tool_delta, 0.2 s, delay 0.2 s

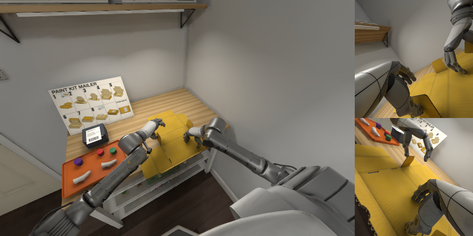R 90 640 465, 0 100 -1, -77 1 63, 59, tips 12 12 134, 24 87 135, 6 88 134, -11 92 131. L -106 581 516, 27 82 50, -39 57 -72, 64, tips 12 -11 134, 25 -91 136, 6 -90 136, -11 -91 131. Base. Camera 1458, 0 68 74, 100 0 0

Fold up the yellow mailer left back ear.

R500498509503500500507t500499500i501507501m500505502r500500500 L526481540488510514497t501497499i500500500m500500500r500500500 B500500500
